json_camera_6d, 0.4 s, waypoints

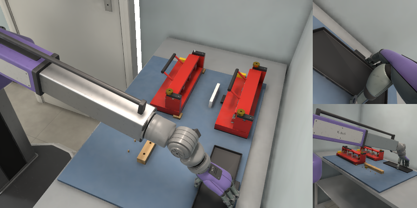R 179 263 873, 1 72 70, 93 25 -27, 93, tips 15 -10 122, 21 102 119, 4 101 123, -12 101 119, -28 98 101. Base. Camera 820, 0 -72 -69
{"arm": {"position": [0.179, 0.263, 0.873], "rotation": [0.371, -0.647, 0.666, 0.929, 0.254, -0.270], "gripper": 0.093, "thumb": [0.015, -0.010, 0.122], "index": [0.021, 0.102, 0.119], "middle": [0.004, 0.101, 0.123], "ring": [-0.012, 0.101, 0.119], "little": [-0.028, 0.098, 0.101]}, "base": [0.000, 0.000, 0.000]}

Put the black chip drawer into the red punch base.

{"arm": {"position": [0.179, 0.263, 0.873], "rotation": [0.371, -0.647, 0.666, 0.929, 0.254, -0.270], "gripper": 0.079, "thumb": [0.015, 0.011, 0.125], "index": [0.021, 0.093, 0.122], "middle": [0.004, 0.094, 0.124], "ring": [-0.012, 0.095, 0.120], "little": [-0.028, 0.096, 0.101]}, "base": [0.000, 0.000, 0.000]}
